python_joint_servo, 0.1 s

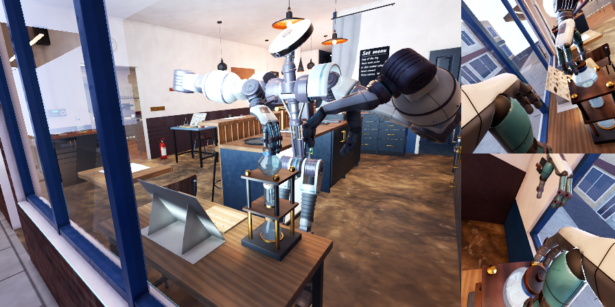R joints 111 26 -101 124 63 -54 57, 501 151 1142, 1 2 -100, 61 79 2, 74, tips 21 10 153, 34 105 155, 9 105 155. L joints 46 64 -15 95 112 -83 -52, 615 417 1192, 8 -24 -97, -32 91 -26, 71, tips 21 -12 153, 34 -103 155, 9 -103 154. Torso joints 553. Base. Camera 1310 658 1338, -73 -65 -22, -65 76 -6
right.servo_j([1.940, 0.462, -1.768, 2.163, 1.091, -0.944, 0.992])
right.gripper.move(0.074)
right.move_thumb(0.021, 0.010, 0.153)
right.move_index(0.034, 0.105, 0.155)
right.move_middle(0.009, 0.105, 0.155)
left.servo_j([0.807, 1.119, -0.264, 1.663, 1.957, -1.443, -0.902])
left.gripper.move(0.071)
left.move_thumb(0.021, -0.012, 0.153)
left.move_index(0.034, -0.103, 0.155)
left.move_middle(0.009, -0.103, 0.154)
torso.move(0.553)
base.move(0.000, 0.000, 0.000)

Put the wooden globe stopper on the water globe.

right.servo_j([1.942, 0.462, -1.766, 2.163, 1.096, -0.945, 0.990])
right.move_thumb(0.021, 0.011, 0.153)
right.move_index(0.034, 0.106, 0.155)
right.move_middle(0.009, 0.104, 0.155)
